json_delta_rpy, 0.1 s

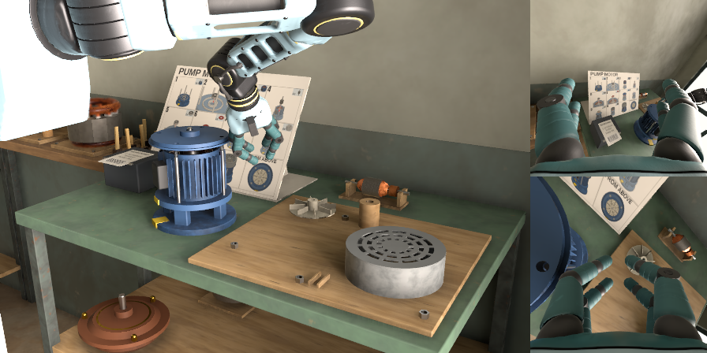R 481 -182 158, 53 11 -84, 60 -75 28, 16, tips 19 -16 131, 19 16 131, -19 15 131, -19 -16 131. L 413 366 404, 80 -60 -7, -55 -77 31, 112, tips 19 66 131, 19 -66 131, -19 -66 131, -19 66 131. Base. Camera -441 -784 472, 80 51 -32, 54 -84 -1

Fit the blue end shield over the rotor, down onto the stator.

{"right": {"position": {"x": -0.5, "y": 0.4, "z": 0.3}, "grip": 0.12, "thumb": {"thumb_x": 0.4, "thumb_y": 2.6, "thumb_z": -0.5}, "index": {"index_x": 0.0, "index_y": -2.4, "index_z": -0.6}, "middle": {"middle_x": 0.0, "middle_y": -2.2, "middle_z": -0.1}, "ring": {"ring_x": 0.0, "ring_y": 3.4, "ring_z": -0.1}}, "left": {"position": {"x": -0.3, "y": 0.1, "z": 0.1}}}
